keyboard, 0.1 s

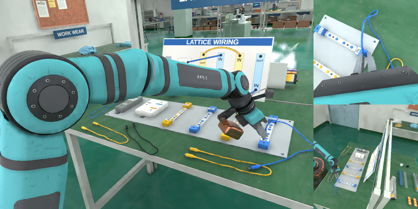R 336 430 692, 53 85 6, 12 0 -99, 11. Camera 503, -3 39 92, 100 9 0

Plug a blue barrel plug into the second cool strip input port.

> d2 f3 w3 q1 l1 x11
